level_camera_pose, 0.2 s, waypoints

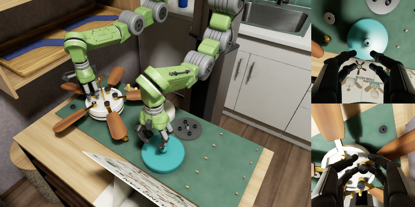R -316 677 781, 0 100 0, -56 -1 83, 21, tips 18 -19 146, 18 19 146, -18 20 147, -18 -19 147. L -19 647 496, 0 100 0, 92 0 -40, 31, tips 19 23 146, 18 -24 147, -18 -23 146, -18 24 147. Base. Camera 786, -2 69 72, 100 3 0
R421669445500600500444499583021t500500500i500500500m500500500r500500500 L495662374500600500592500460031t500500500i500500500m500500500r500500500 B500500500

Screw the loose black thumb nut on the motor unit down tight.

R420669447500600500480500598010t500505498i500491497m500488496r500510496 Lr500500499
